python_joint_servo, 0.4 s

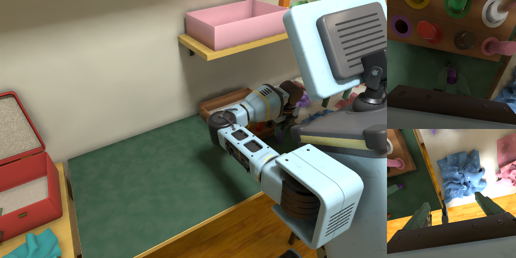R joints 147 63 -96 128 -72 95 -114, 396 -271 168, 1 0 -100, -1 -100 0, 107. L joints 116 7 -84 99 80 -96 90, 447 -44 54, 7 -1 -100, -1 -100 1, 19. Torso joints 322. Base. Camera -148 611 762, 72 -31 -63, -44 -89 -7
right.servo_j([2.573, 1.103, -1.680, 2.236, -1.258, 1.666, -1.995])
right.gripper.move(0.107)
left.servo_j([2.027, 0.125, -1.464, 1.733, 1.400, -1.674, 1.579])
left.gripper.move(0.019)
torso.move(0.322)
base.move(0.000, 0.000, 0.000)

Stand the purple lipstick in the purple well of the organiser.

left.servo_j([2.032, 0.121, -1.458, 1.730, 1.405, -1.680, 1.588])
left.gripper.move(0.012)
